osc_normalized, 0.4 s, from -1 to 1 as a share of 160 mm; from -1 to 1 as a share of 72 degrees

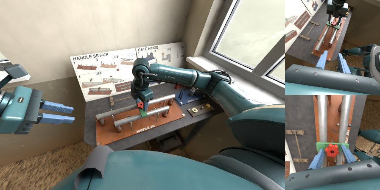R 417 -138 131, 0 0 -100, -96 -26 0, 56. L 353 127 265, 11 -63 -76, -99 -17 -1, 33. Base. Head -20 45. Camera 106 -29 528, 67 -25 -70, -35 -94 0

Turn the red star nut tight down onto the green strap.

[-0.007, -0.162, 0.237, -0.031, -0.009, 0.097, -0.02, 0.000, 0.000, 0.000, 0.000, 0.000, 0.000, 0.41, 0.000, 0.000, 0.000, 0.000, 0.000]
